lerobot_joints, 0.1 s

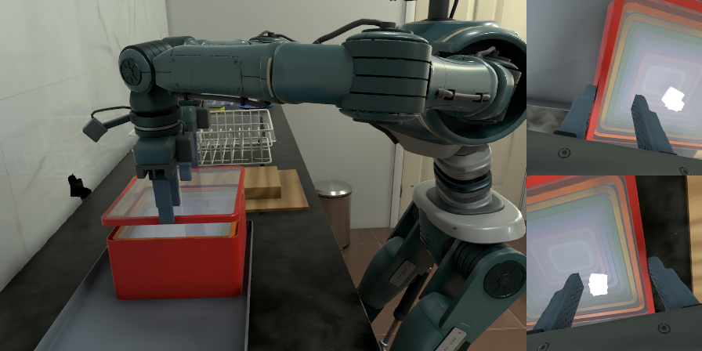R joints 96 -9 -88 50 -84 92 61, 520 98 158, 0 5 -100, -3 -100 -5, 73. L joints 104 48 -101 82 -76 88 31, 526 280 158, -1 -10 -99, -3 -99 10, 41. Torso joints 394. Base. Camera 396 885 415, -2 -94 -33, -100 3 -3
{"right_j1.pos": 95.9, "right_j2.pos": -9.2, "right_j3.pos": -88.1, "right_j4.pos": 49.9, "right_j5.pos": -84.4, "right_j6.pos": 92.0, "right_j7.pos": 61.4, "right_grip.pos": 66, "left_j1.pos": 104.0, "left_j2.pos": 48.3, "left_j3.pos": -101.4, "left_j4.pos": 82.1, "left_j5.pos": -75.6, "left_j6.pos": 87.7, "left_j7.pos": 31.1, "left_grip.pos": 37, "t1.pos": 394.2, "forward.pos": 0.0, "left.pos": 0.0, "turn_left.pos": 0.0}

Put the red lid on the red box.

{"right_j1.pos": 94.8, "right_j2.pos": -9.2, "right_j3.pos": -88.5, "right_j4.pos": 50.2, "right_j5.pos": -84.9, "right_j6.pos": 90.5, "right_j7.pos": 61.4, "right_grip.pos": 65, "left_j1.pos": 102.9, "left_j2.pos": 48.5, "left_j3.pos": -101.4, "left_j4.pos": 82.7, "left_j5.pos": -75.7, "left_j6.pos": 86.3, "left_j7.pos": 31.2, "left_grip.pos": 36, "t1.pos": 394.1, "forward.pos": 0.0, "left.pos": 0.0, "turn_left.pos": 0.0}
